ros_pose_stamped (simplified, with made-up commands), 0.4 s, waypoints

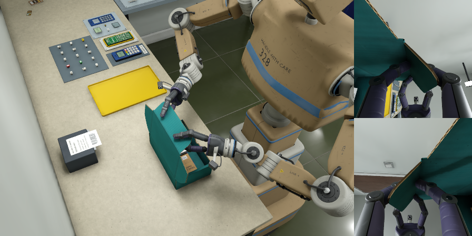R 505 -55 217, 79 62 0, 0 0 -100, 8, tips 0 -13 147, 0 11 146. L 505 52 217, 78 -62 0, -1 0 100, 8, tips 0 13 147, 0 -11 147. Base. Camera 786 568 1053, -30 -55 -78, -89 45 2
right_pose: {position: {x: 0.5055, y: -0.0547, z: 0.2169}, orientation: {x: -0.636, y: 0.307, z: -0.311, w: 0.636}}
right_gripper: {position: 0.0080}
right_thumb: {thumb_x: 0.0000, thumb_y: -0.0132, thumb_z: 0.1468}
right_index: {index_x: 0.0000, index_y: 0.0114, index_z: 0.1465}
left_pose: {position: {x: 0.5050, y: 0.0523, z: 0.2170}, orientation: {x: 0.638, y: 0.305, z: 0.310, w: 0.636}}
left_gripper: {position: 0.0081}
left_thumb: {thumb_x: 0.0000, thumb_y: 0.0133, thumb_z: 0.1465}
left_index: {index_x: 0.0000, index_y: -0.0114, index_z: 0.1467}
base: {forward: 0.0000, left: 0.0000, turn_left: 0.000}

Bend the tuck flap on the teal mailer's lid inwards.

right_pose: {position: {x: 0.5060, y: -0.0535, z: 0.2171}, orientation: {x: -0.663, y: 0.374, z: -0.245, w: 0.601}}
right_gripper: {position: 0.0011}
right_thumb: {thumb_x: 0.0000, thumb_y: -0.0088, thumb_z: 0.1448}
right_index: {index_x: 0.0000, index_y: 0.0088, index_z: 0.1465}
left_pose: {position: {x: 0.5053, y: 0.0507, z: 0.2174}, orientation: {x: 0.663, y: 0.375, z: 0.247, w: 0.599}}
left_gripper: {position: 0.0025}
left_thumb: {thumb_x: 0.0000, thumb_y: 0.0093, thumb_z: 0.1455}
left_index: {index_x: 0.0000, index_y: -0.0095, index_z: 0.1465}
